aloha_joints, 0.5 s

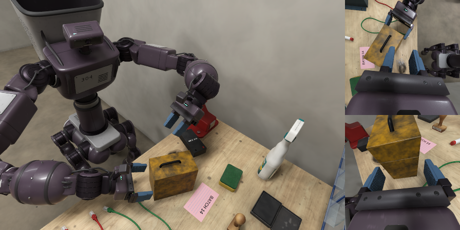R joints 73 65 -50 94 -59 24 -47, 783 -156 85, 48 82 -31, 86 -50 0, 94. L joints 107 42 -55 67 -61 75 -49, 774 -21 240, -9 -73 -68, -99 13 0, 36. Torso joints 149. Camera 1049 -363 683, -48 58 -66, 73 68 7
[1.870, 0.737, -0.966, 1.174, -1.056, 1.305, -0.863, 0.38, 1.268, 1.136, -0.872, 1.641, -1.030, 0.420, -0.818, 1.00, 0.149]

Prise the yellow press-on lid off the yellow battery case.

[2.025, 0.479, -1.036, 0.663, -1.095, 1.521, -1.122, 0.38, 1.313, 1.049, -0.924, 1.577, -1.078, 0.394, -0.802, 1.00, 0.149]
